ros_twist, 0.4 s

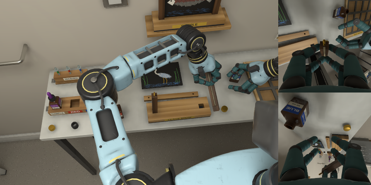R 482 -162 102, 22 60 -77, -98 15 -16, 33, tips 19 -25 131, 19 25 131, -19 25 131, -19 -25 131. L 466 -49 169, -8 -40 -92, -18 -90 40, 13, tips 18 14 129, 19 -15 131, -19 -3 129, -19 6 129. Base. Camera 11 199 894, 51 1 -86, -10 -99 -7

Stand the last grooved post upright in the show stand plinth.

right_twist: {linear: {x: 0.000, y: 0.000, z: 0.000}, angular: {x: 0.00, y: 0.00, z: 0.00}}
right_gripper: {position: 0.033}
right_thumb: {thumb_x: 0.000, thumb_y: 0.000, thumb_z: 0.000}
right_index: {index_x: 0.000, index_y: 0.000, index_z: 0.000}
right_middle: {middle_x: 0.000, middle_y: 0.000, middle_z: 0.000}
right_ring: {ring_x: 0.000, ring_y: 0.000, ring_z: 0.000}
left_twist: {linear: {x: -0.024, y: 0.020, z: 0.007}, angular: {x: -0.43, y: -0.56, z: -0.90}}
left_gripper: {position: 0.000}
left_thumb: {thumb_x: 0.000, thumb_y: 0.000, thumb_z: 0.000}
left_index: {index_x: 0.000, index_y: 0.000, index_z: 0.000}
left_middle: {middle_x: 0.000, middle_y: 0.000, middle_z: 0.000}
left_ring: {ring_x: 0.000, ring_y: 0.000, ring_z: 0.000}
cmd_vel: {linear: {x: 0.000, y: 0.000}, angular: {z: 0.000}}
